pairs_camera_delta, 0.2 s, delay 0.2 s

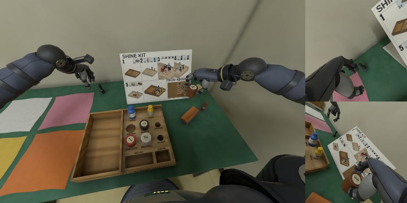R 195 -66 530, -17 50 85, -68 -68 27, 42, tips 15 15 124, 24 72 125, 6 72 125, -10 43 56, -22 42 51. L -330 -98 574, 1 66 75, 16 74 -65, 43, tips 15 -18 125, 24 -76 125, 6 -75 125, -10 -40 67, -21 -40 59. Base. Head -12 49. Camera 542, 0 -66 -75

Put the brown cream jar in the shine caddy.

R: position x=-79 y=+24 z=-23 rotation rx=-0.3 ry=-1.5 rz=-1.5 grip=-14 thumb thumb_x=+1 thumb_y=+16 thumb_z=-2 index index_x=-1 index_y=-7 index_z=-1 middle middle_x=+0 middle_y=-7 middle_z=-2 ring ring_x=+0 ring_y=+0 ring_z=+0 little little_x=+1 little_y=+0 little_z=+1 | L: position x=-11 y=-15 z=+20 rotation rx=+0.2 ry=-0.8 rz=-0.8 grip=-1 thumb thumb_x=+0 thumb_y=+0 thumb_z=+0 index index_x=+0 index_y=+1 index_z=+0 middle middle_x=+0 middle_y=+1 middle_z=+0 ring ring_x=+0 ring_y=+0 ring_z=+0 little little_x=+1 little_y=+0 little_z=+0 | base forward=+0 left=+0 turn_left=+0.0
